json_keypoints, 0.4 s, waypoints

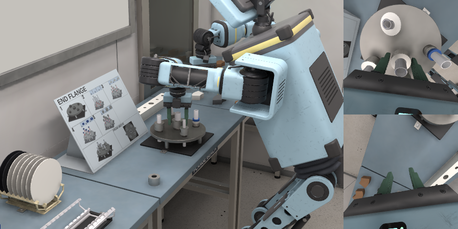R 457 -274 166, 0 1 -100, 71 70 1, 44. L 448 -2 82, 0 0 -100, -95 -33 0, 56. Base. Camera -411 1769 908, 42 -83 -37, -90 -45 -1
{"right": {"points": [457.0, -275.4, 286.1, 434.3, -296.6, 165.9, 479.8, -252.0, 166.3]}, "left": {"points": [448.4, -1.5, 201.8, 412.4, -13.9, 81.9, 483.9, 10.7, 81.7]}, "base": [0.0, 0.0, 0.000]}

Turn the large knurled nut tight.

{"right": {"points": [457.4, -275.0, 285.0, 434.3, -296.6, 164.9, 479.5, -251.8, 165.0]}, "left": {"points": [448.2, -1.3, 201.8, 422.3, -29.3, 81.9, 473.8, 26.2, 81.7]}, "base": [0.5, -0.2, 0.000]}
